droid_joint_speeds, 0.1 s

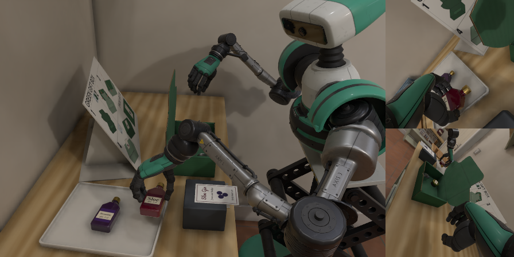R joints 7 46 34 126 86 -91 -46, 424 -333 144, 27 0 -96, 49 86 14, 30, tips 15 25 124, 21 69 125, 4 70 125, -12 70 122, -28 72 109. L joints 65 60 -53 119 47 -79 41, 533 220 76, -2 13 -99, -99 15 4, 47, tips 16 -15 124, 21 -77 125, 3 -77 125, -13 -77 122, -27 -73 109. Torso joints 177. Base. Camera 432 921 671, 1 -87 -49, -100 -4 4

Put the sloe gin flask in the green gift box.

[0.00, 0.00, 0.00, 0.00, 0.00, 0.00, 0.00, 0.69, 0.000, 0.000, 0.000, 0.000, 0.000, 0.000, 0.000, 0.000, 0.000, 0.000, 0.000, 0.000, 0.000, 0.000, 0.000, 0.08, 0.11, 0.14, 0.54, 0.42, -0.02, -0.41, 0.66, 0.000, 0.000, 0.000, 0.000, 0.000, 0.000, 0.000, 0.000, 0.000, 0.000, 0.000, 0.000, 0.000, 0.000, 0.000, 0.000, 0.000, 0.000, 0.00]
